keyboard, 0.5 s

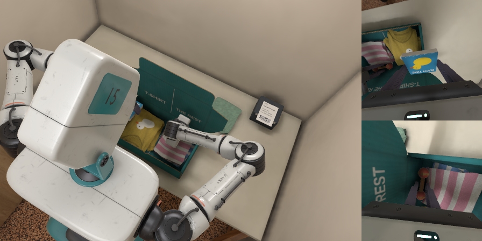R 131 1139 552, 23 88 41, -43 47 -77, 24. L -113 1023 605, 15 95 27, -87 0 49, 99. Base. Camera 1179, 9 88 47, 99 -11 0

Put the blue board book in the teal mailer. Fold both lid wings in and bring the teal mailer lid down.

R> a6 r26 s11 k1 L> d2 s2 x6
